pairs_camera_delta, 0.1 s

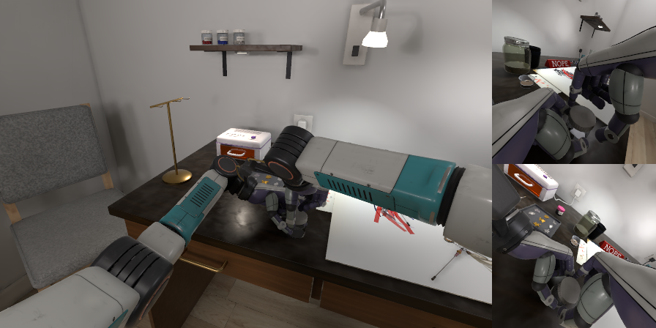R 122 119 590, 0 91 41, 56 -34 76, 33, tips 15 13 122, 15 85 123, 6 36 86, -8 30 77, -18 32 69. L 121 147 611, 47 82 -34, -81 25 -53, 16, tips 16 -20 122, 16 -69 123, 7 -33 70, -8 -29 64, -17 -31 57. Camera 410, 0 -91 -42

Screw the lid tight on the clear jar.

R: position x=+1 y=-2 z=-1 rotation rx=-0.3 ry=-15.8 rz=-7.2 grip=-1 thumb thumb_x=+0 thumb_y=-1 thumb_z=+0 index index_x=+0 index_y=-3 index_z=+0 middle middle_x=-1 middle_y=+0 middle_z=+1 ring ring_x=-1 ring_y=+1 ring_z=+1 little little_x=+0 little_y=+1 little_z=+1 | L: position x=+0 y=+0 z=+0 grip=-15 thumb thumb_x=+4 thumb_y=-37 thumb_z=-15 index index_x=+5 index_y=+38 index_z=-15 middle middle_x=+0 middle_y=+0 middle_z=+0 ring ring_x=+0 ring_y=+0 ring_z=-2 little little_x=+1 little_y=+0 little_z=+1
